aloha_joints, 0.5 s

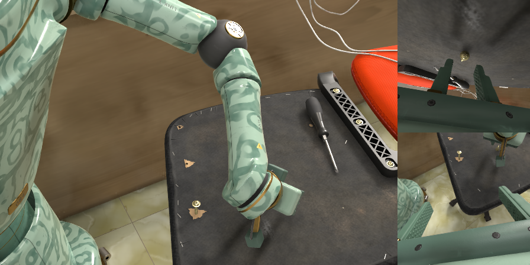R joints 52 52 -48 118 -101 66 -90, 472 -95 666, -5 82 -57, 94 23 24, 110. L joints 86 23 -94 89 95 -145 21, 586 222 573, 19 66 -72, -96 27 -1, 36. Torso joints 80. Camera 606 -403 1300, -21 70 -69, 96 29 1
[1.497, 0.395, -1.638, 1.548, 1.659, -2.526, 0.361, 0.33, 0.909, 0.910, -0.830, 2.062, -1.756, 1.147, -1.567, 1.00, 0.080]

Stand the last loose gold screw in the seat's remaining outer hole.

[1.471, 0.384, -1.629, 1.515, 1.599, -2.486, 0.314, 0.31, 0.910, 0.909, -0.830, 2.062, -1.757, 1.147, -1.567, 1.00, 0.080]
